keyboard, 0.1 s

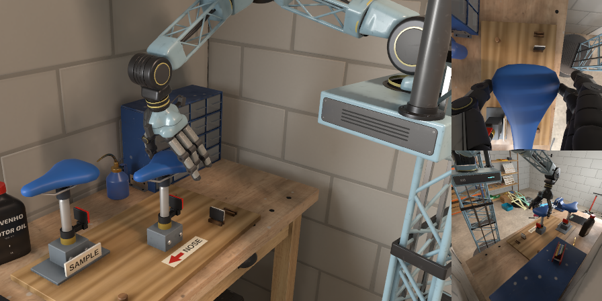R -130 530 1222, 17 95 25, 83 -1 -55, 124, tips 0 -77 176, 30 95 177, 0 71 178, -30 99 175. Camera 801, 1 38 93, 100 -3 0

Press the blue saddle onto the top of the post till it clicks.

> f3 x16
